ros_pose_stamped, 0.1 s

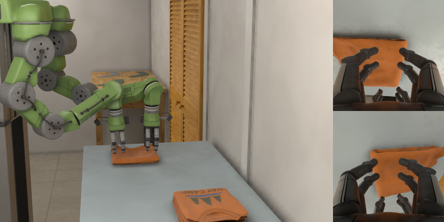R 339 75 851, 4 19 -98, -17 97 18, 43, tips 19 -30 147, 18 30 147, -18 29 147, -18 -30 147. L 475 107 849, -3 3 -100, 17 -98 -4, 43, tips 19 30 147, 18 -29 147, -18 -29 146, -18 29 147. Base. Camera 581 -1880 1425, -2 98 -21, 100 2 0
right_pose: {position: {x: 0.3392, y: 0.0754, z: 0.8514}, orientation: {x: -0.084, y: 0.992, z: 0.093, w: 0.028}}
right_gripper: {position: 0.0432}
right_thumb: {thumb_x: 0.0186, thumb_y: -0.0297, thumb_z: 0.1467}
right_index: {index_x: 0.0184, index_y: 0.0295, index_z: 0.1467}
right_middle: {middle_x: -0.0184, middle_y: 0.0294, middle_z: 0.1466}
right_ring: {ring_x: -0.0184, ring_y: -0.0296, ring_z: 0.1467}
left_pose: {position: {x: 0.4746, y: 0.1066, z: 0.8487}, orientation: {x: -0.996, y: -0.087, z: 0.015, w: 0.019}}
left_gripper: {position: 0.0428}
left_thumb: {thumb_x: 0.0186, thumb_y: 0.0296, thumb_z: 0.1466}
left_index: {index_x: 0.0184, index_y: -0.0292, index_z: 0.1468}
left_middle: {middle_x: -0.0184, middle_y: -0.0294, middle_z: 0.1465}
left_ring: {ring_x: -0.0184, ring_y: 0.0292, ring_z: 0.1470}
base: {forward: 0.0000, left: 0.0000, turn_left: 0.000}

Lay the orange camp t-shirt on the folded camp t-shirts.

right_pose: {position: {x: 0.3417, y: 0.0648, z: 0.8484}, orientation: {x: -0.085, y: 0.993, z: 0.083, w: 0.030}}
right_gripper: {position: 0.0439}
right_thumb: {thumb_x: 0.0186, thumb_y: -0.0302, thumb_z: 0.1467}
right_index: {index_x: 0.0184, index_y: 0.0297, index_z: 0.1467}
right_middle: {middle_x: -0.0184, middle_y: 0.0296, middle_z: 0.1466}
right_ring: {ring_x: -0.0184, ring_y: -0.0294, ring_z: 0.1466}
left_pose: {position: {x: 0.4775, y: 0.0926, z: 0.8474}, orientation: {x: -0.996, y: -0.087, z: 0.014, w: 0.031}}
left_gripper: {position: 0.0435}
left_thumb: {thumb_x: 0.0186, thumb_y: 0.0292, thumb_z: 0.1466}
left_index: {index_x: 0.0184, index_y: -0.0298, index_z: 0.1468}
left_middle: {middle_x: -0.0184, middle_y: -0.0297, middle_z: 0.1464}
left_ring: {ring_x: -0.0184, ring_y: 0.0294, ring_z: 0.1470}
